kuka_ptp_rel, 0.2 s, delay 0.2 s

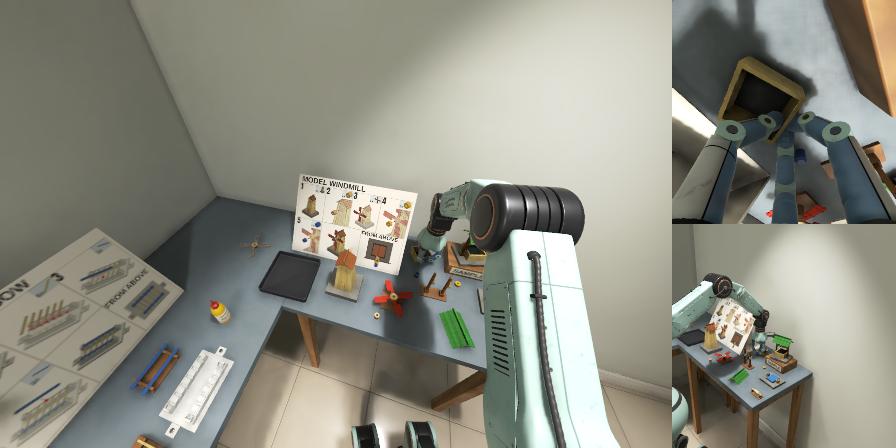R joints 14 45 77 4 48 156, 558 -145 28, 0 1 -100, -99 -14 0, 1, tips 0 -9 147, 6 6 145, -6 6 146. Torso joints 230. Base. Camera 57 206 702, 72 -3 -69, -5 -100 0

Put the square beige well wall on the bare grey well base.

PTP_REL {A1 0.26, A2 -2.00, A3 0.54, A4 -0.01, A5 1.48, A6 -4.59}
GRIP(0.0)
SET_index({index_x 1.2, index_y -0.3, index_z 0.7})
SET_middle({middle_x 0.0, middle_y -1.1, middle_z 0.3})
